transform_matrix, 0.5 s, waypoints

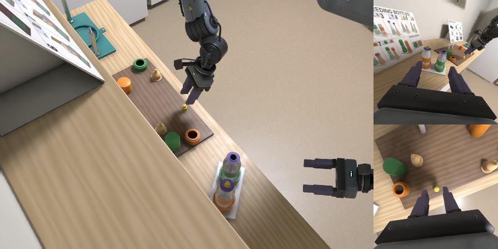R 247 -408 84, 31 -24 -92, -61 -79 0, 36. L 379 44 181, 33 -92 -21, -94 -34 0, 66. Base. Camera 977 -1 1197, -47 -27 -84, -50 86 1
right matrix: 0.727 -0.614 0.308 0.247 -0.564 -0.790 -0.242 -0.408 0.392 0.003 -0.920 0.084; gripper: 0.036
left matrix: 0.071 -0.940 0.332 0.379 -0.200 -0.340 -0.919 0.044 0.977 -0.001 -0.212 0.181; gripper: 0.066
base: 0.000 0.000 0.000

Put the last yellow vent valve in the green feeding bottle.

right matrix: 0.727 -0.613 0.308 0.261 -0.564 -0.790 -0.242 -0.420 0.392 0.002 -0.920 0.043
